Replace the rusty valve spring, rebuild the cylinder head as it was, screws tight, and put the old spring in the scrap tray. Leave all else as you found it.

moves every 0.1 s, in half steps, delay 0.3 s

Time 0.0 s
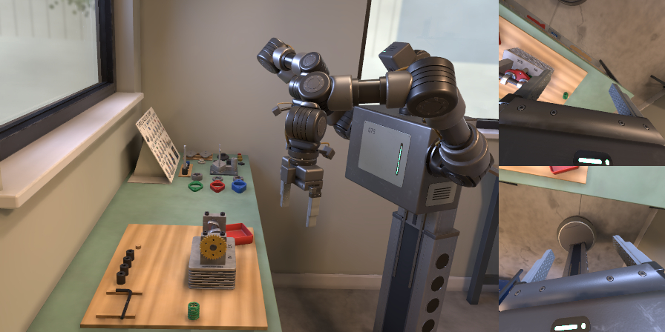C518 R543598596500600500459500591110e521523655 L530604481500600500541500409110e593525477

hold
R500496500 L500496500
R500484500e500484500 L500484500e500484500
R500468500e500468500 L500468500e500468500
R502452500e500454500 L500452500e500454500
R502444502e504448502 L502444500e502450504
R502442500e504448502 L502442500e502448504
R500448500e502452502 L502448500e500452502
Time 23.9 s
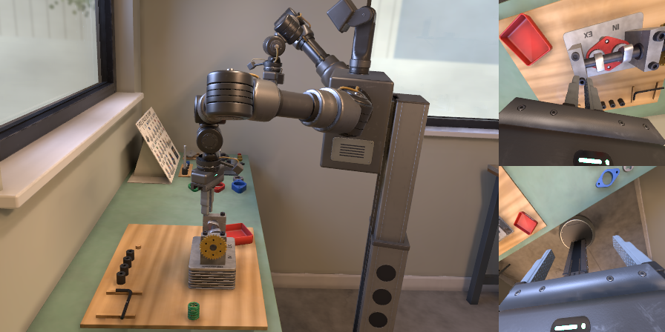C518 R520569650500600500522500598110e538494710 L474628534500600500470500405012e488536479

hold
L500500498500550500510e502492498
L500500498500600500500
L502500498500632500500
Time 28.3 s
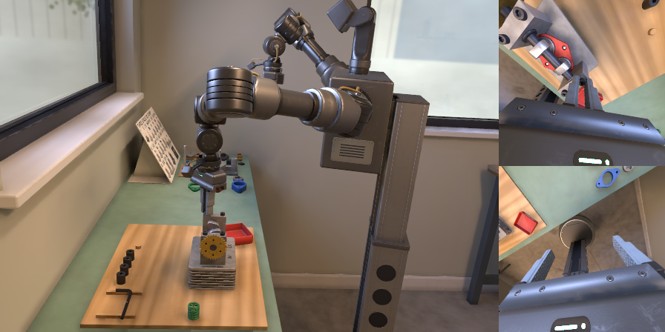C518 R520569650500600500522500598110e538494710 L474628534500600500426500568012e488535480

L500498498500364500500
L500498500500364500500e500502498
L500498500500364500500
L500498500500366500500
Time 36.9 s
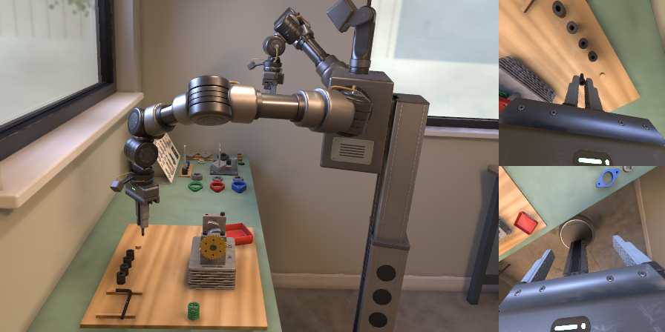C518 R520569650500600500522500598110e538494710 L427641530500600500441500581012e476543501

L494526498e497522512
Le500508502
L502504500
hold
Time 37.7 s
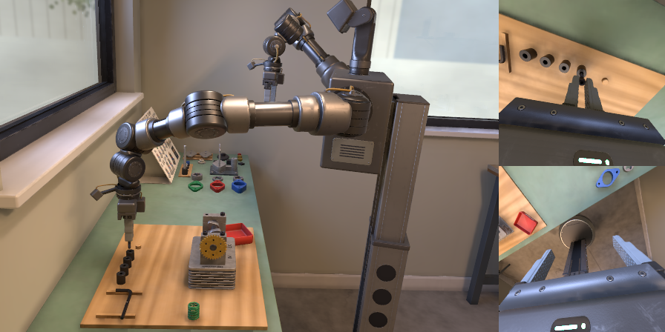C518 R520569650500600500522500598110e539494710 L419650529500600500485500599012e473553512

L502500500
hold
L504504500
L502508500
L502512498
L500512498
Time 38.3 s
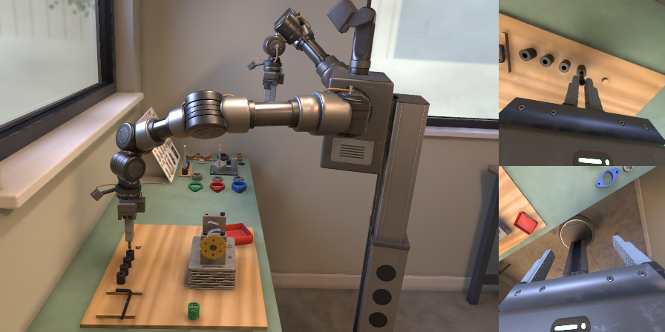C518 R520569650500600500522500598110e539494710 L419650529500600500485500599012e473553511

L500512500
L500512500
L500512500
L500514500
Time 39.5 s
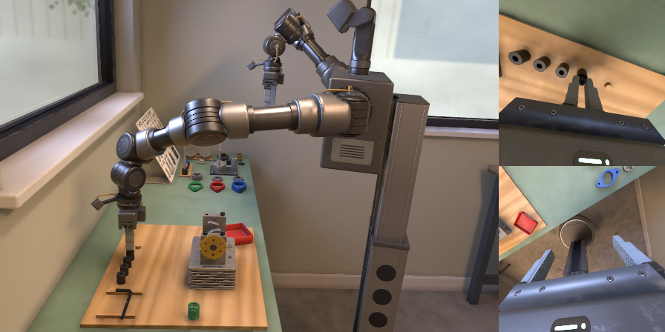C518 R520569650500600500522500598110e539494710 L420657529500600500485500599012e473558513

hold
L500500500
hold
hold
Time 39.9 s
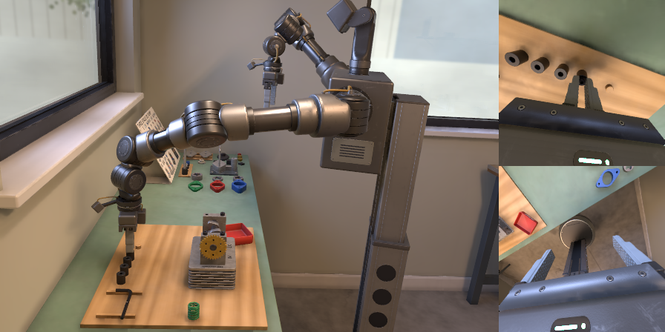C518 R520569650500600500522500598110e539494710 L419659529500600500485500599013e473560514

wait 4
L500502500500500500510
L500502500500500500509
hold
hold
L500494500
L502482500
L512464501500518500500
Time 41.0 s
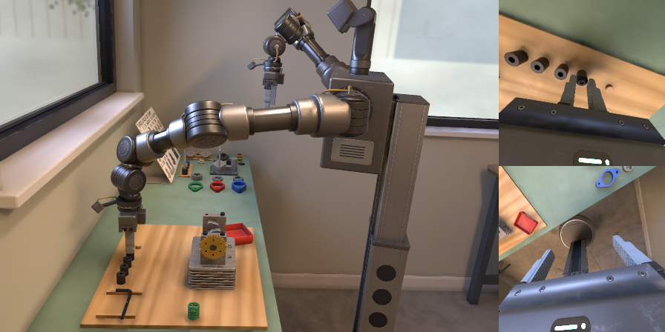C518 R520569650500600500522500598110e539494710 L419659529500600500485500599021e473560514

L530448502500552500500
L552440503500584498500e512440439
L574436505500602498500
L588438506500608498500e529442420
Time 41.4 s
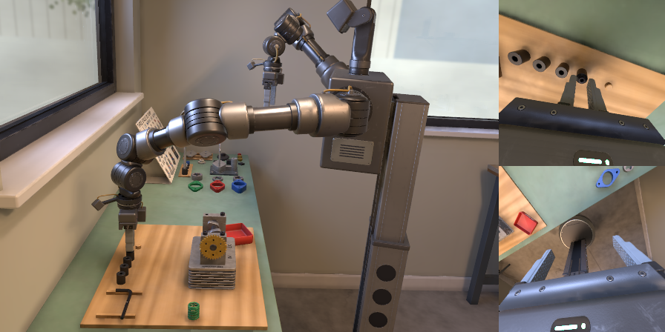C518 R520569650500600500522500598110e539494710 L420656529500600500488500599021e473557512

L594436506500612500500e533440426
L594438506500612500500
L594438508500612498500
L594440508500612498500
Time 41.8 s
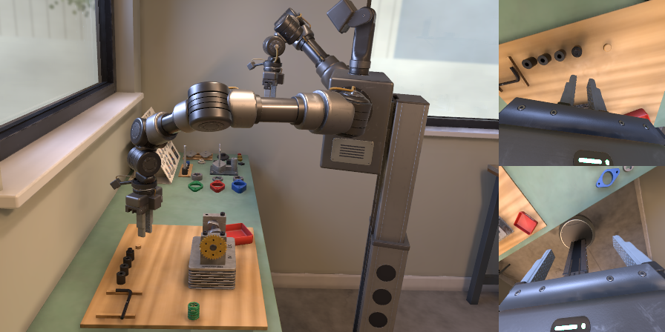C518 R520569650500600500522500598110e539494710 L432644530500600500548500588021e477545499

L594440506500612498500
L596446506500612498500
L600454506500612498500e528460474
L604468507500610498500e523468479
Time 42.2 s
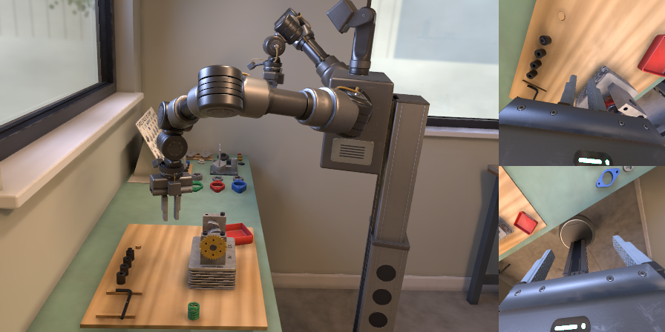C518 R520569650500600500522500598110e539494710 L450632531499600500595501531021e483534488

L608480507500612498500e519476483
L596496506498604498500e509492491
L572510505498590498500
L544520505500564498500e494524500
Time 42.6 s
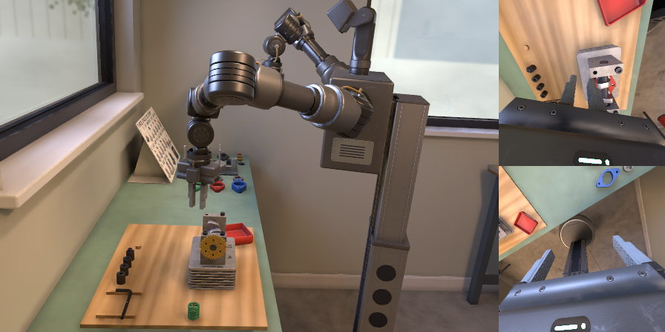C518 R520569650500600500522500598110e538494710 L469623533499600500591501458021e489526482

L518520503500532498500e494526494
L504516500e494524498
hold
hold
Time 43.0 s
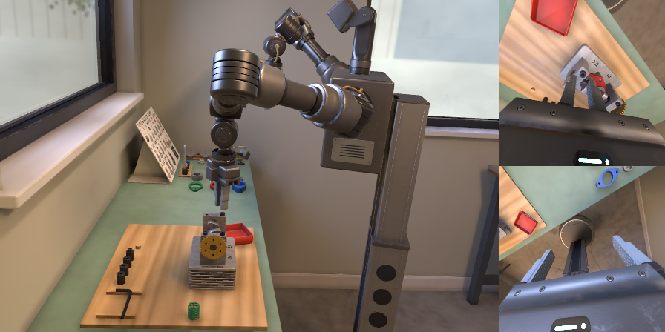C518 R520569650500600500522500598110e538494710 L484624534499600500550500414021e490527480

hold
hold
hold
hold
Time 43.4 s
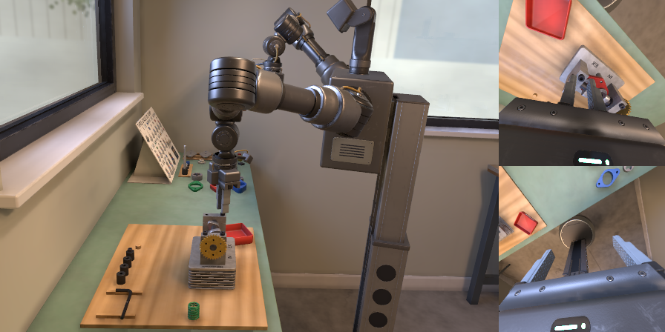C518 R520569650500600500522500598110e538494710 L485626534500600500547500412021e489530480

hold
L502504500500534500500
L502510502500562500500
L502514500500554500500
L500512500500524500500
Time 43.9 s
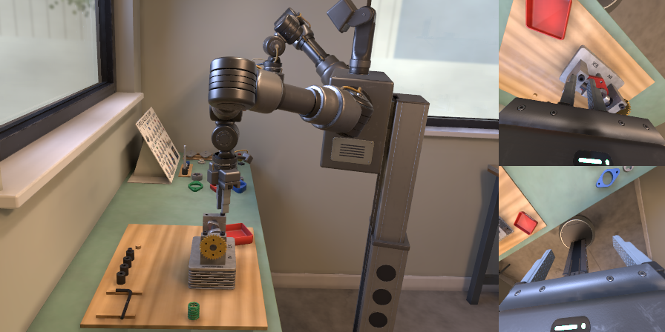C518 R520569650500600500522500598110e538494710 L485626534500600500546500411021e489530480

L500508500
L500504500500500500479
hold
hold
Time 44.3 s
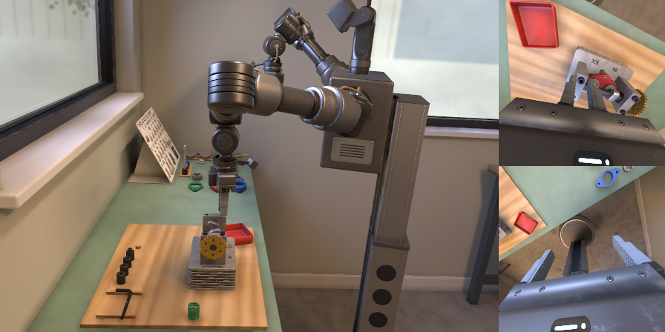C518 R520569650500600500522500598110e538494710 L485628534500600500519500402021e489532480

hold
hold
hold
L500500498500450500500
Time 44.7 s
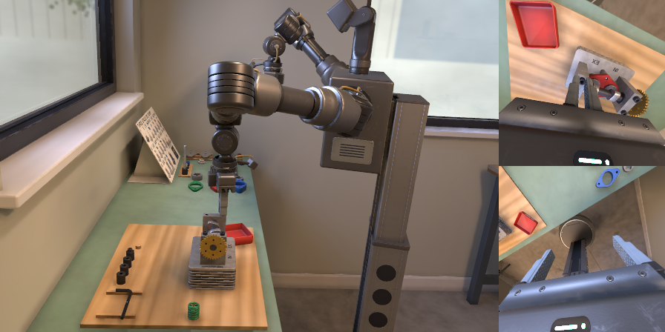C518 R520569650500600500522500598110e538494710 L485629534500600500519500402011e488532480

L500500498500400500500e502496500
L500500498500368500500
L500500498500368500500
L500500500500368500500e498498504
L500500500500366500500
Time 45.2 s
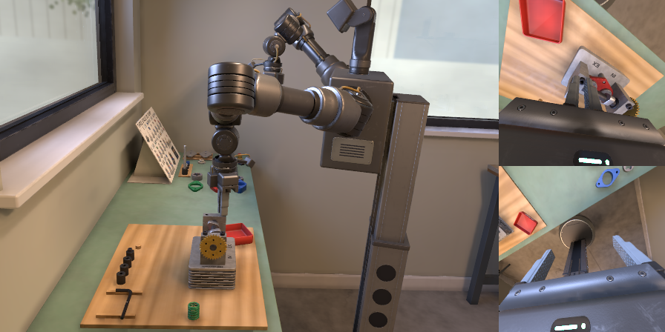C518 R520570650500600500522500598110e538494710 L485629534500600500547500412011e489532480

L500500500500366500500
L500500500500364500500e502498498
L500500500500366500500
L500500500500366500500
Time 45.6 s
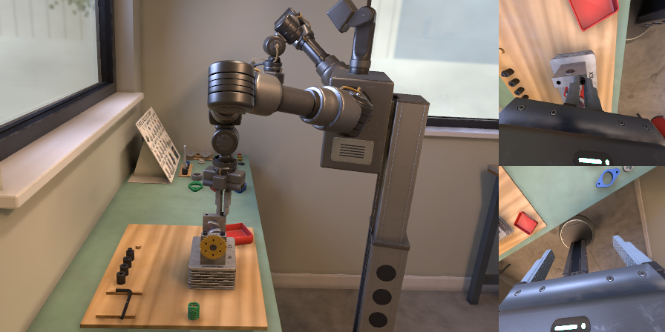C518 R520569650500600500522500598110e538494710 L485629534500600500598500480011e488532480

L500500500500366500500e498498504
L500500498500364500500
L500500498500366500500
L500500498500366500500e502496500
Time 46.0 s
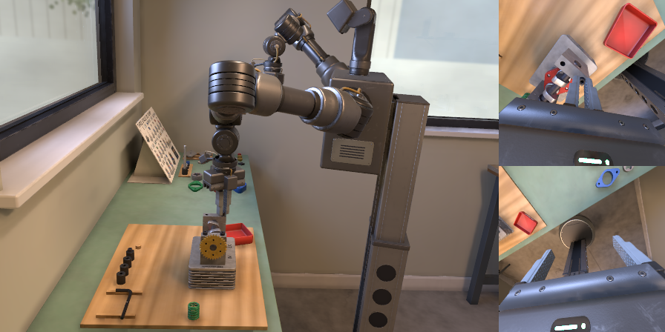C518 R520569650500600500522500598110e539494710 L485629534500600500577500564011e489532480

L500500498500368500500
L500500498500368500500
L500500498500366498500
L500500498500366498500e500496502
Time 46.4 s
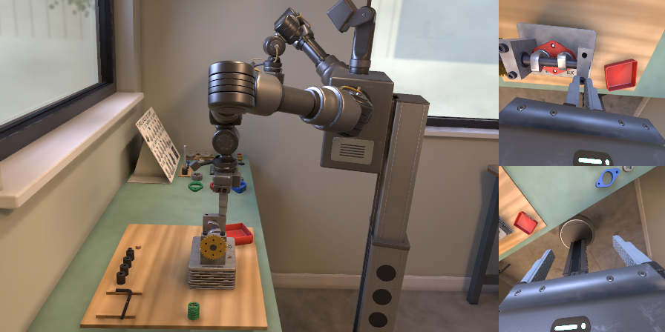C518 R520570650500600500522500598110e538494710 L485628534500600500497500600011e489532480

L500500498498364500500
L500500498498366500500
L500500498498366500500e498498502
L500500498500368500500
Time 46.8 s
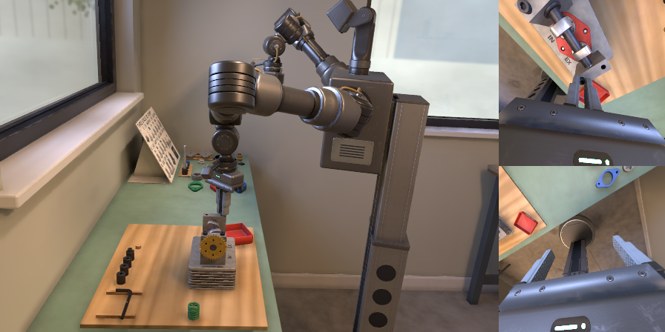C518 R520569650500600500522500598110e539494710 L485628534500600501421500561011e489532480

L500500498500368500500
L500500498500366500500e500498500
L500500498500366500500
L500500498500374500500
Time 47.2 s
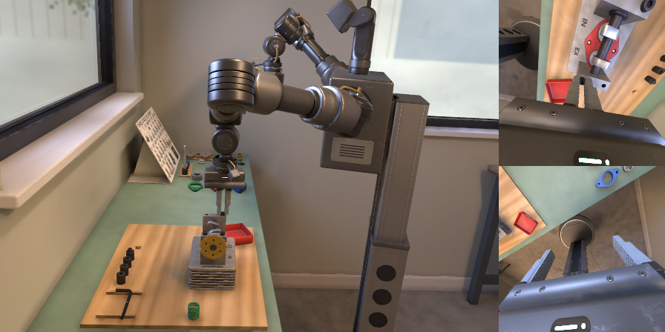C518 R520569650500600500522500598110e538494710 L485628534500600500403500477011e488531480

L500500498500414500500
hold
hold
L502500498500500500500
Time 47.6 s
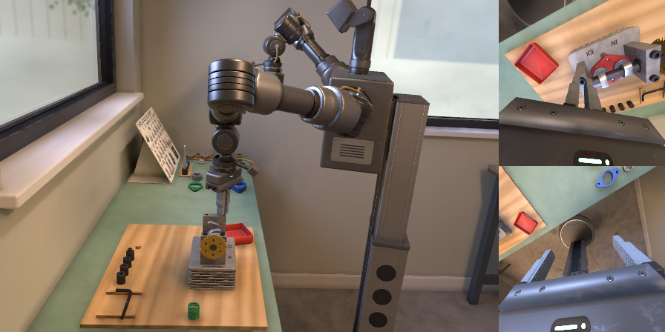C518 R520569650500600500522500598110e538494710 L485628534500600500456500410011e489531480

hold
hold
L500500498500550500510e500492504
L500500498500600500500
L500500498500632500500
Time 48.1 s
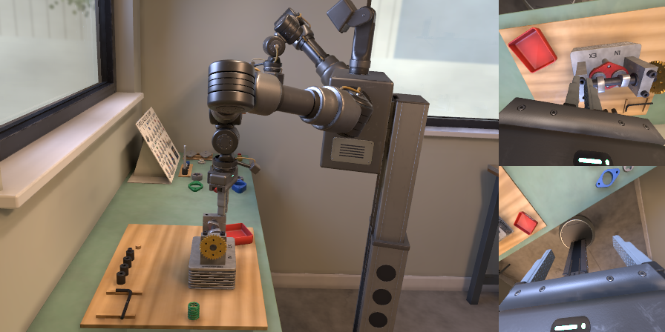C518 R520570650500600500522500598110e538494710 L485628534500600500472500404011e489531480

L500500498500636500500e502500498
L500500500500636500500
L500500502500634500500
L502500502500634500500e498500506
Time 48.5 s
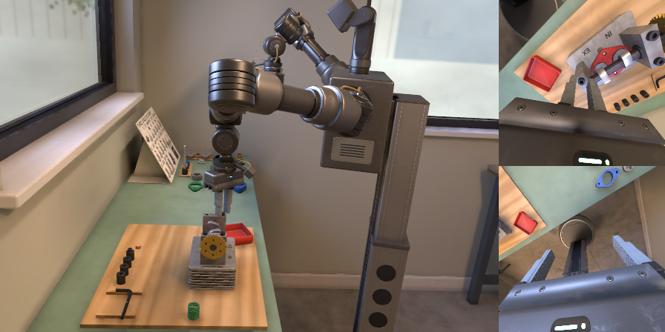C518 R520569650500600500522500598110e538494710 L485628534500600500420500440021e489531480

L500500500500634500500
L500498500500636500500
L500500500500634500500
L500500500500634502500e500498502
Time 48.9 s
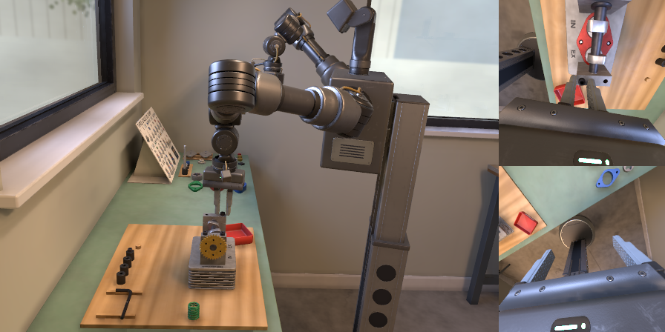C518 R520569650500600500522500598110e538494710 L485628534500600500403500525021e489531480

L500500500500634502500
L500500500500636500500
L500500500500634500500e500500500
L500500500500634500500
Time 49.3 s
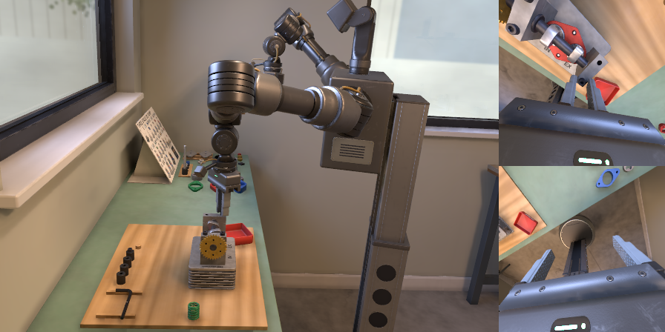C518 R520570650500600500522500598110e538494710 L485629534500600500459500591021e489532480

L500500500500636500500
L500500500500634500500e500500500
L502500500500634500500
L502500500500634500500
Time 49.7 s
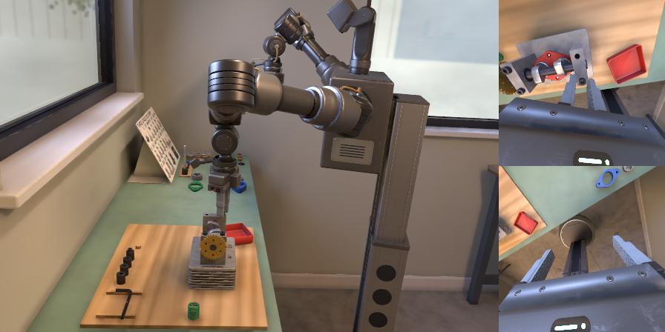C518 R520569650500600500522500598110e538494710 L485628534500600500546500589021e488531480

L500500500500636500500e500500498
L500500500500634500500
L500500500500634500500
L500500500500634500500e500500500
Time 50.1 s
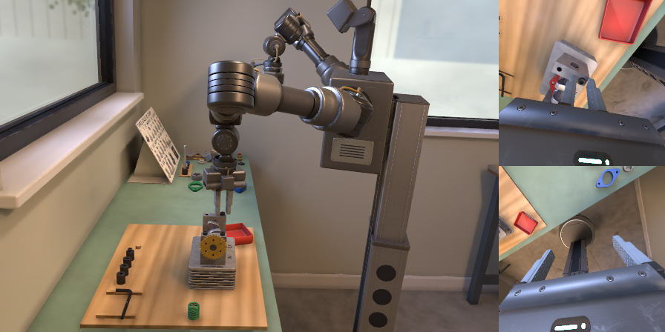C518 R520569650500600500522500598110e538494710 L485629534500600500598500520021e488532480

L500500500500618500479
L500500500500536500500
L502500500500442498500
L500500500500380500500e500496502
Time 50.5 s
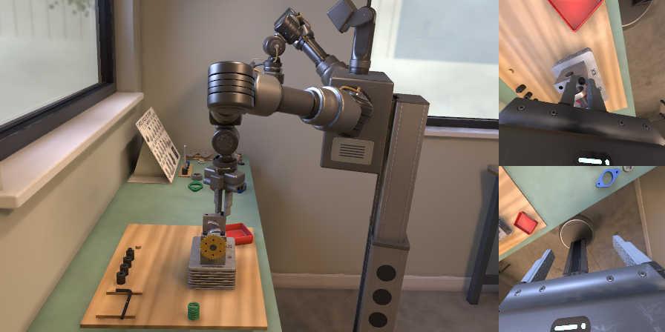C518 R520569650500600500522500598110e538494710 L485629534500600500577500436021e488532480

L500500500500366500500
L500500500500364500500
L500500500500366500500e500498500
L500500500500366500500
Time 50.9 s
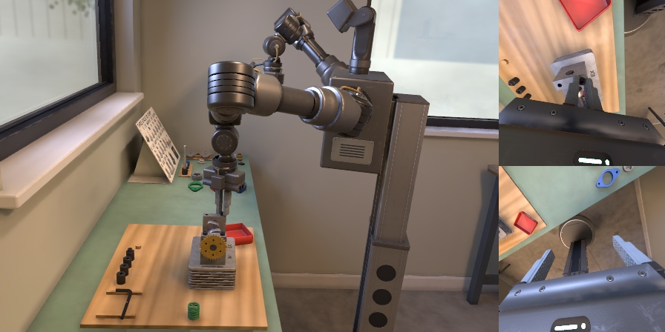C518 R520569650500600500522500598110e538494710 L485629534500600500594500467012e488532480

L500500500500364500500
L500500500500364500500e500498502
L500500500500366500500
L498500500500366500500
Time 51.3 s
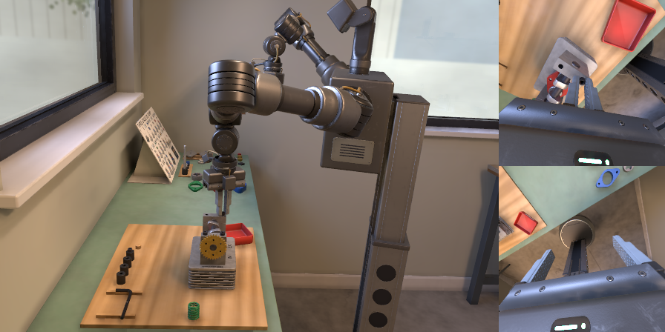C518 R520569650500600500522500598110e538494710 L485629534500600500585500553012e488531480

L498500500500366500500e502498500
L498500500500364500500
L500500498498364500500
L500500500498366500500e496498504
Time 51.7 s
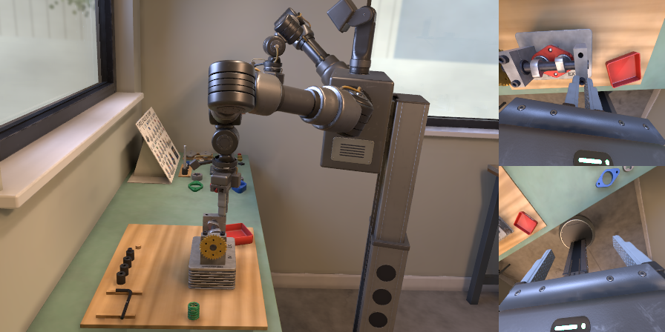C518 R520569650500600500522500598110e538494710 L485629534500600500511500599012e489532480

L500500500500366500500
L500500500500366500500
L500500500500364500500e500496502
L500500500500364500500
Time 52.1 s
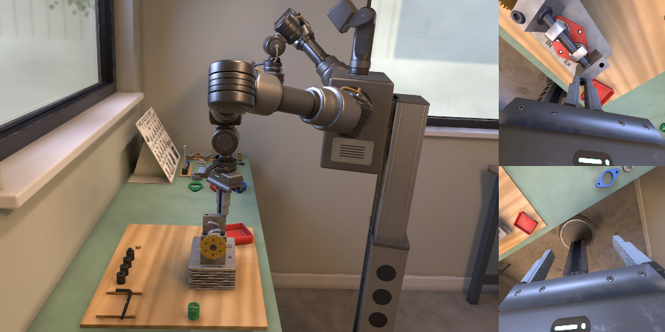C518 R520569650500600500522500598110e539494710 L485628534500600500429500571011e489531480

L500500500500364500500
L500500500500366500500e500498500
L500500500500366500500
L500500500500366500500
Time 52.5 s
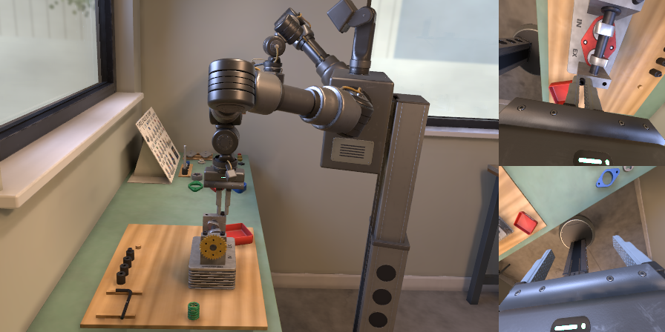C518 R520569650500600500522500598110e538494710 L485628534500600500401500488011e488531480

L500500500500374500500e500498498
L500500500500414500500
hold
L498500500500492500500
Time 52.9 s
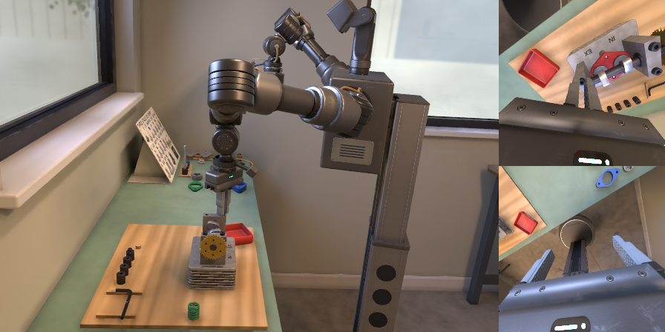C518 R520569650500600500522500598110e538494710 L485628534500600500447500415011e488531480

hold
hold
L500500500500550500510
L500500500500600500500e500500498
L500500500500632500500
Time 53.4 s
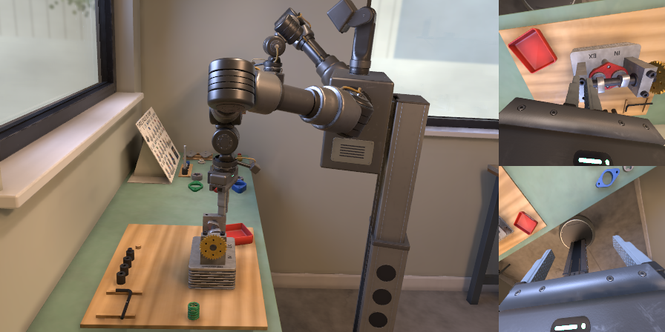C518 R520569650500600500522500598110e538494710 L485628534500600500472500404011e488531481

L500500500500636500500e500498500
L500500500500634500500
L500500500500634500500
L500500500500634500500e500500500
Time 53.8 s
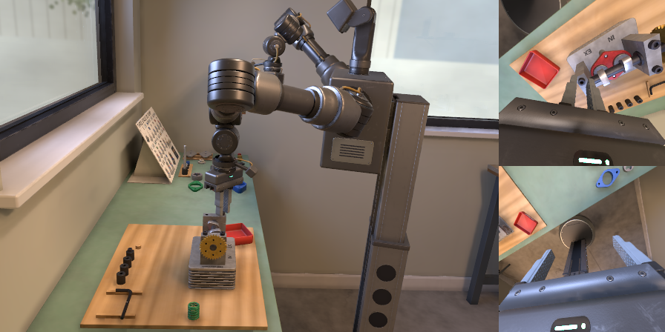C518 R520569650500600500522500598110e538494710 L485628534500600500427500431021e488531481

L500500500500634500500
L500500500500634500500
L500500500500634500500e500500500
L500500500500634500500
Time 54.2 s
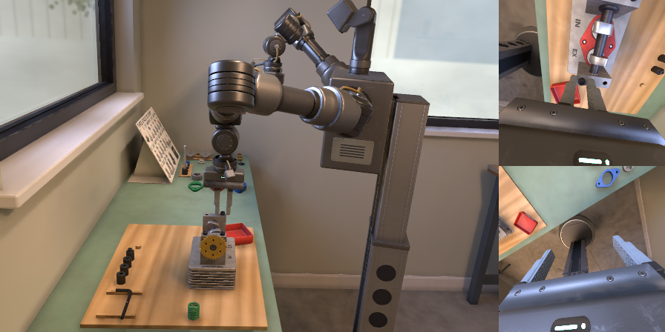C518 R520569650500600500522500598110e538494710 L485629534500600500401500514021e488531480

L500500500500634500500
L502500500500634500500e500500500
L500500498500636500500
L500500500500636500500
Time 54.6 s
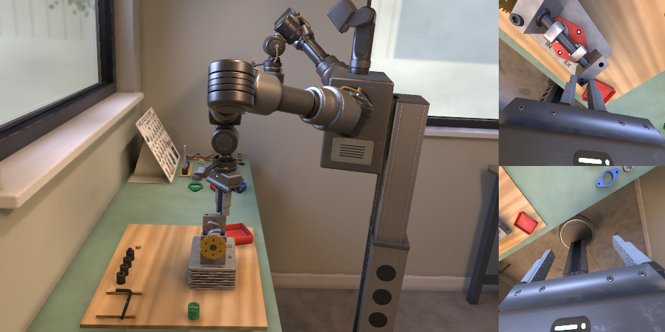C518 R520569650500600500522500598110e538494710 L485629534500600500449500586021e488531480

L500500500500634500500e500500498
L502502500500634500500
L500502500502634500500e502498500
L500500500500634500500
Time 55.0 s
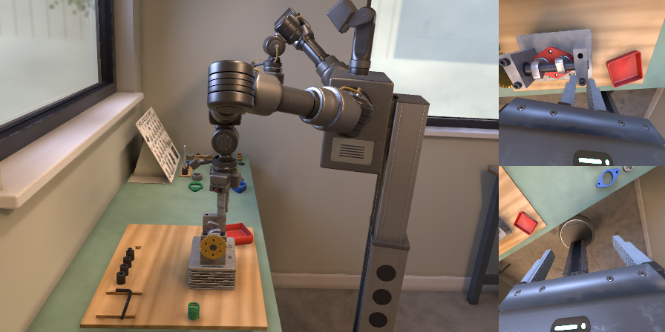C518 R520569650500600500522500598110e538494710 L485629534500600500536500593021e488532480

L500500500500634500500
L500500500500636500500e500502500
L500500500500634500500
L500500500500634500500
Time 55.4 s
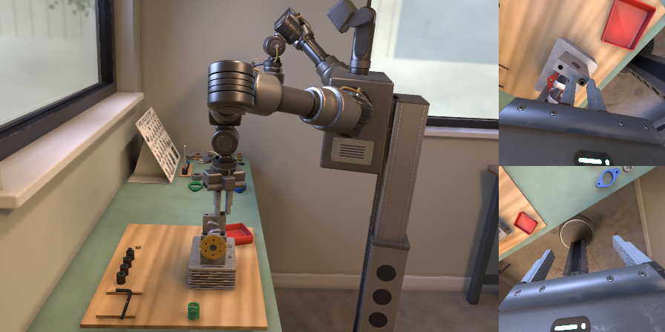C518 R520569650500600500522500598110e538494710 L485629534500600500595500531021e488532480

L502500500500618500479e500500500
L500500500500536500500
L500500500500442500500
L500500500500382498500e500498500
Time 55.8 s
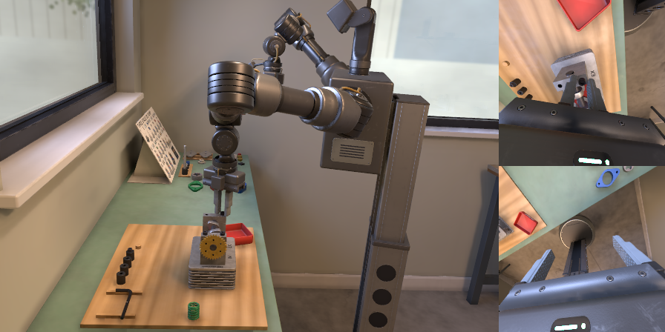C518 R520569650500600500522500598110e539494710 L485629534500600500584500445021e488532480

L500500500500366500500
L500500500500366500500
L500500500500364500500e500498502
L500500500500366500500
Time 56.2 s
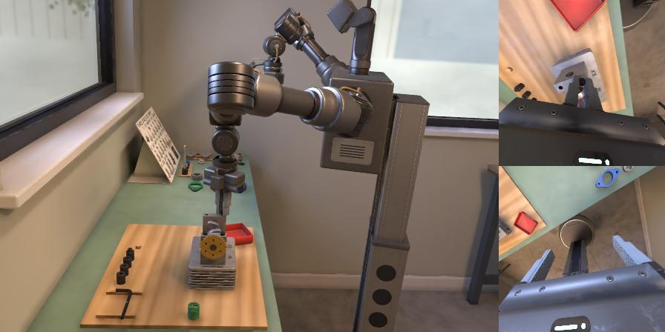C518 R520569650500600500522500598110e538494710 L485629534500600500590500457012e488532480

L500500500500366500500
L500500500500366500500e500498502
L500500500500366500500
L500500500500366500500
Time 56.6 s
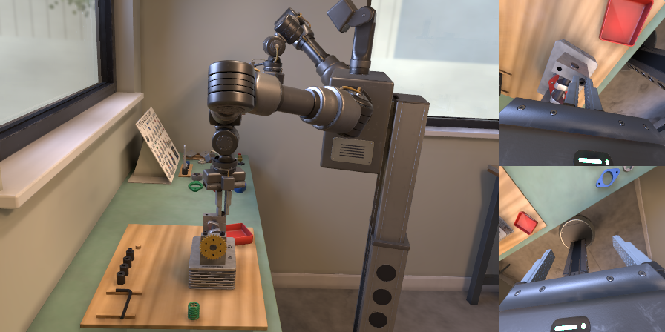C518 R520569650500600500522500598110e538494710 L485629534500600500590500544012e488532480

L500500500500364500500e500498502
L500500500500364500500
L500500498500366500500
L500500498500368500500
